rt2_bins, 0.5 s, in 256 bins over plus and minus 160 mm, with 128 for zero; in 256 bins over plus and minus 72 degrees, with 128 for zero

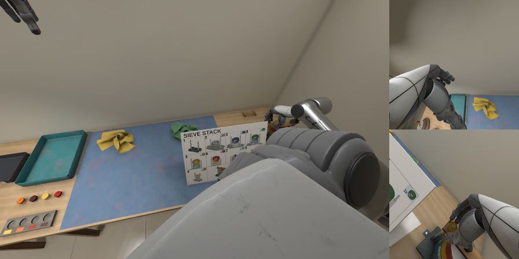R 190 -709 183, -2 0 -100, 96 -26 -2, 30, tips 15 28 134, 25 74 135, 7 73 135, -12 75 132. L 691 -61 670, 0 0 -100, -100 0 0, 104, tips 9 10 133, 25 -112 135, 6 -113 135, -11 -113 131. Base. Head -43 52. Camera 107 -55 783, 45 -43 -79, -69 -73 0

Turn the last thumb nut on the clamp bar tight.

0 128 128 128 129 128 224 203 129 131 128 128 125 128 128 124 128 128 124 128 128 128 128 128 128 128 0 128 128 128 128 128 128 128 128 128 128 128 128 128 128 128 128 128
